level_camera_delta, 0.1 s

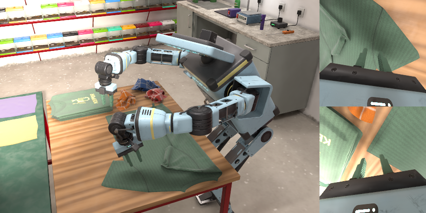R -304 816 1444, -1 100 0, 91 0 -41, 39. L -118 834 974, 24 97 8, -90 26 -35, 32. Base. Camera 1693, -1 50 86, 100 2 0

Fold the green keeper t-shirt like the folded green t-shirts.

R500500500500500500500 L466494487495501514500 B500500500
